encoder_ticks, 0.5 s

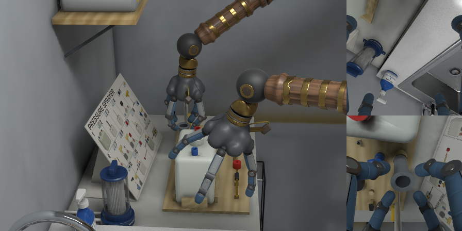R joints -20 56 -89 24 69 -55 62, 712 164 163, 10 1 -100, 97 -20 9, 65, tips 0 -46 179, 39 0 179, 0 39 179, -38 0 179. L joints -46 -48 55 117 35 -64 13, 402 544 268, 36 5 -93, -90 -22 -37, 195, tips 0 110 179, 110 0 179, 0 -110 179, -110 0 179. Torso joints 786. Base. Camera -190 1672 1084, 47 -76 -45, -86 -52 -3
1826,2686,1032,2324,2837,1418,2756,65,0,-46,179,39,0,179,0,39,179,-38,0,179,1520,1503,2678,3378,2445,1317,2196,195,0,110,179,110,0,179,0,-110,179,-110,0,179,786,0,0,2048

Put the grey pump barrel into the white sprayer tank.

1835,2686,1026,2342,2829,1416,2769,52,0,-36,179,36,0,179,0,36,179,-36,0,179,1520,1502,2679,3378,2448,1316,2195,195,0,110,179,110,0,179,0,-110,179,-110,0,179,786,0,0,2048
